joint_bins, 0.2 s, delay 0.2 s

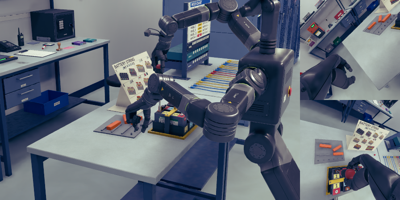R joints 132 17 -125 86 113 -76 92, 497 -91 307, -24 19 -95, 77 -56 -31, 27, tips 15 26 124, 24 68 125, 7 68 125, -10 43 56, -22 42 51. L joints 134 96 -127 128 75 -65 26, 367 371 201, 0 0 -100, -99 17 0, 6, tips 16 -32 124, 16 -62 126, 6 -43 74, -10 -40 66, -22 -39 59. Torso joints 374. Base. Camera -306 1658 792, 42 -85 -31, -90 -44 0

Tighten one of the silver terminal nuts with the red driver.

119 122 134 112 140 100 205 31 128 128 128 128 128 128 128 128 128 128 128 128 128 128 128 128 128 128 128 128 128 129 16 128 128 128 128 128 128 128 128 128 128 128 128 128 128 128 128 128 128 128
